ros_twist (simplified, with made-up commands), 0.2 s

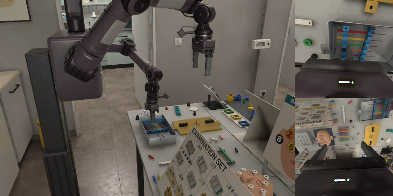R 535 -203 450, 0 0 -100, 0 100 0, 110. L 413 169 45, 0 0 -100, 2 -100 0, 13. Base. Camera 142 -1073 709, 18 91 -38, 98 -20 -3

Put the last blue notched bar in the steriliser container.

right_twist: {linear: {x: 0.000, y: 0.000, z: 0.000}, angular: {x: 0.00, y: 0.00, z: 0.00}}
right_gripper: {position: 0.110}
left_twist: {linear: {x: 0.001, y: 0.000, z: -0.025}, angular: {x: 0.00, y: 0.00, z: 0.00}}
left_gripper: {position: 0.000}
cmd_vel: {linear: {x: 0.000, y: 0.000}, angular: {z: 0.00}}
